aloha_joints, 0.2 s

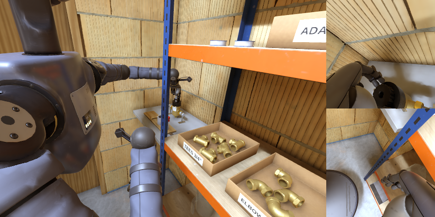R joints 37 23 -72 131 -138 97 -141, 258 1 902, -32 -21 -92, 55 75 -36, 96, tips 15 -12 123, 21 106 124, 4 106 125, -13 107 122, -28 104 102. L joints 57 75 -58 87 46 -80 79, 529 593 1003, 1 -1 -100, -42 -91 0, 49, tips 15 -15 124, 23 -79 126, 6 -79 125, -10 -40 66, -21 -39 60. Torso joints 751. Base. Camera 271 -409 1374, 14 91 -40, 99 -14 3
[0.989, 1.305, -1.005, 1.520, 0.799, -1.404, 1.373, 0.52, 0.015, -0.015, 0.124, 0.023, -0.079, 0.126, 0.006, -0.079, 0.125, -0.010, -0.040, 0.066, -0.021, -0.039, 0.060, 0.647, 0.397, -1.254, 2.285, -2.402, 1.697, -2.461, 1.00, 0.015, -0.012, 0.123, 0.021, 0.106, 0.124, 0.004, 0.106, 0.125, -0.013, 0.107, 0.122, -0.028, 0.104, 0.102, 0.751, 0.000, 0.000, 0.000]

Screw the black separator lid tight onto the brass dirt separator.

[1.083, 1.182, -1.049, 1.406, 0.744, -1.666, 1.637, 0.52, 0.015, -0.015, 0.124, 0.023, -0.079, 0.126, 0.006, -0.079, 0.125, -0.010, -0.040, 0.066, -0.021, -0.039, 0.060, 0.650, 0.395, -1.252, 2.289, -2.398, 1.703, -2.457, 1.00, 0.015, -0.012, 0.123, 0.021, 0.106, 0.124, 0.004, 0.106, 0.125, -0.013, 0.107, 0.122, -0.028, 0.104, 0.102, 0.749, 0.000, 0.000, 0.000]
